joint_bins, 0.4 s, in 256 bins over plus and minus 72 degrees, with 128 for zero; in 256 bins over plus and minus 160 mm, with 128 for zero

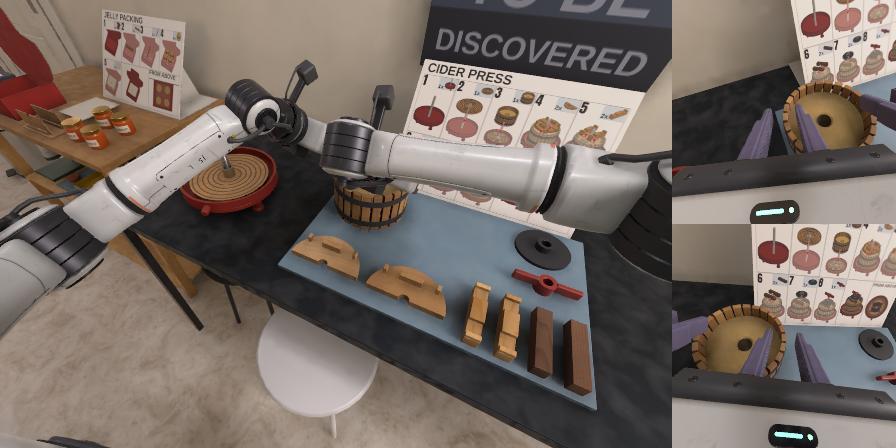R joints 89 -1 -97 75 -141 93 101, 639 -17 143, 73 -32 -61, -40 -92 0, 38. L joints 61 31 -51 84 -130 57 14, 708 125 144, 70 -36 -62, -46 -89 0, 38. Torso joints 261. Base. Head 12 46. Camera 149 17 492, 68 14 -72, 21 -98 0

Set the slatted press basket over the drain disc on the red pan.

125 128 126 124 126 124 128 77 126 125 127 123 125 123 127 76 128 128 128 128 128 128
